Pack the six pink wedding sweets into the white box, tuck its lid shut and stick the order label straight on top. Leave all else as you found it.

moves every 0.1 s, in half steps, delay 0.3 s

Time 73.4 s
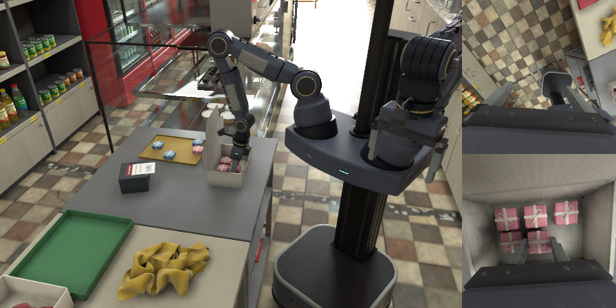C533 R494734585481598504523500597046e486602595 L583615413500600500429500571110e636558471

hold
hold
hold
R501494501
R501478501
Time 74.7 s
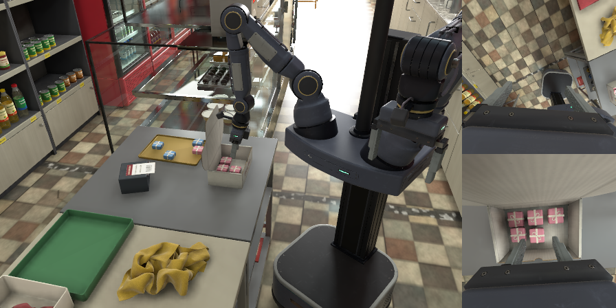C533 R494715587482598504521500598055e500580593 L583615413500600500429500571110e636558471

R495424517487464496500e597456519
R494424519487464496500
R494422516486464498500
R495422517486466498500
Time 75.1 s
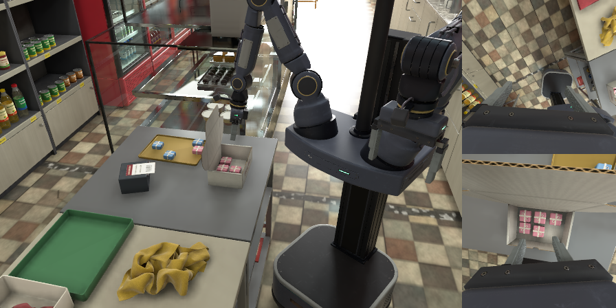C533 R493694590484598490499510600055e522563598 L583615413500600500429500571110e636558471

R495422517486464498500
R492424520486464498500
R485428525490464499500
R473438535496464502500
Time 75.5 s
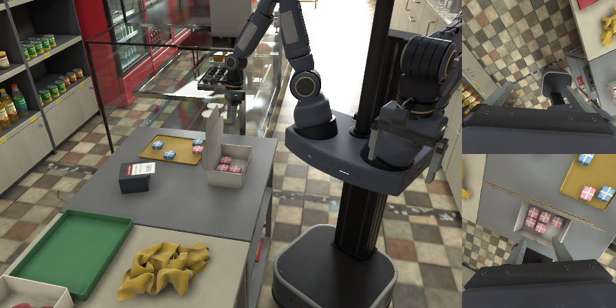C533 R492678593489597478474519595055e539557598 L583615413500600500429500571110e636558471

R458448543503464506500
R443466553512468511500
R431484556518472516500
R425502561522474518500
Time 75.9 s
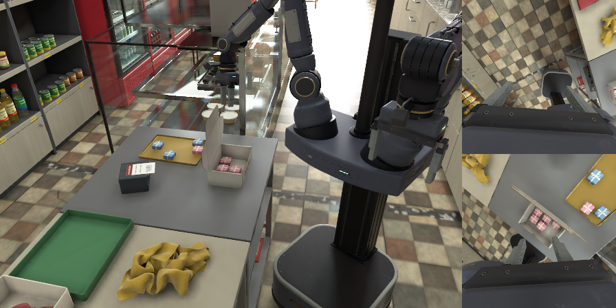C533 R487664599496596471450523584055e545555597 L583615413500600500429500571110e636558471

R422516561522476518500
R429540557519474515500
R440564551516472512500
R455588537512472508500
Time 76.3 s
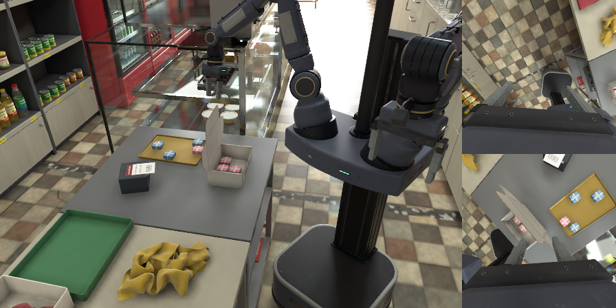C533 R473662610491598481433507573055e538557598 L583615413500600500429500571110e636558471

R470600527506472503500
R480608519504472498500
R482606516503474497500
R484608515503474497500
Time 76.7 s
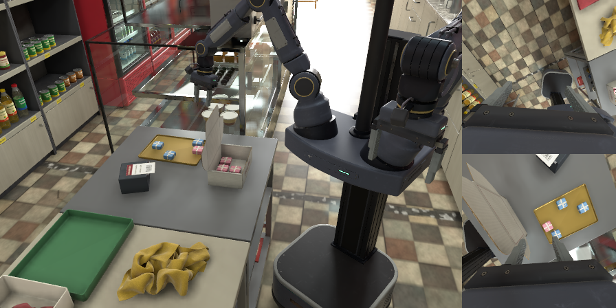C533 R461676619487598488419496559055e523564601 L583615413500600500429500571110e636558471

R484610515501472496500
R482606516503474497500
R484604515503474497500
R485594513501476499500
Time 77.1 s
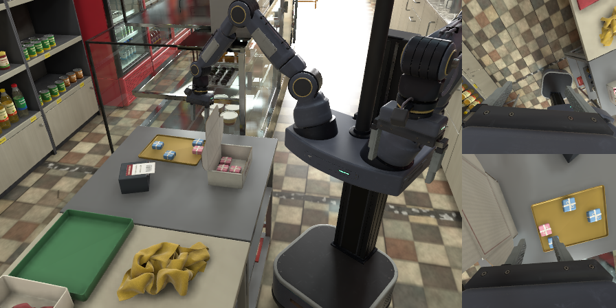C533 R456698623492599488409498541055e507578607 L583615413500600500429500571110e636558471

R488578510501480499500
R495544509
R500516503500496500500
hold
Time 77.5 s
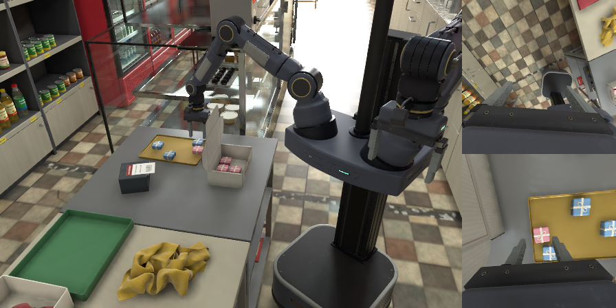C533 R453717625497599488403500526055e496595612 L583615413500600500429500571110e636558471

hold
hold
hold
hold
R501496499
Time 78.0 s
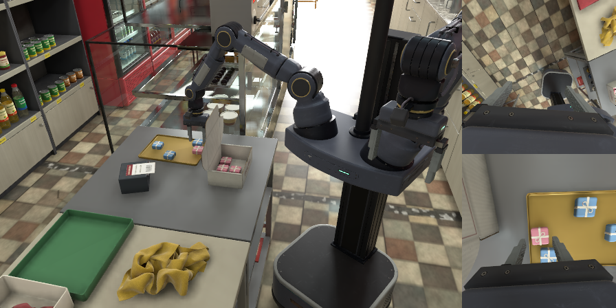C533 R452723626498599488402500521055e494601614 L583615413500600500429500571110e636558471

hold
R503496500
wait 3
R502524504
R502550507501500501500
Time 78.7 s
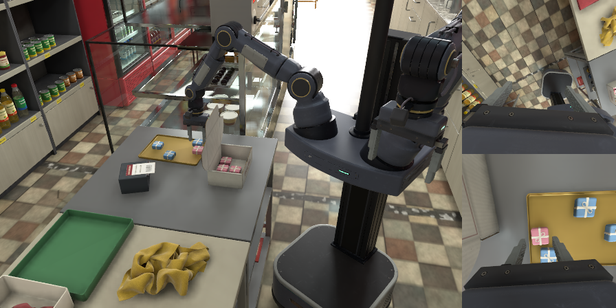C533 R452723626498599488402500521055e494600614 L583615413500600500429500571110e636558471

R502560507
R500548503
R501528501
R501512501
